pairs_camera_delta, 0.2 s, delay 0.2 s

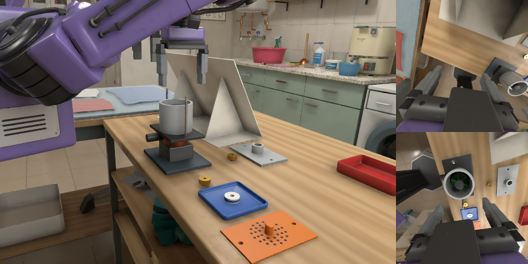R -38 -127 722, -2 95 30, 88 -12 46, 94. L -173 -249 977, -2 95 31, 68 24 -69, 94. Base. Camera 328, 2 -95 -31

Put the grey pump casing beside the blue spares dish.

R: position x=-18 y=+5 z=+33 rotation rx=+0.7 ry=+0.0 rz=+0.2 | L: position x=+0 y=+0 z=+0 | base forward=+0 left=+0 turn_left=+0.0
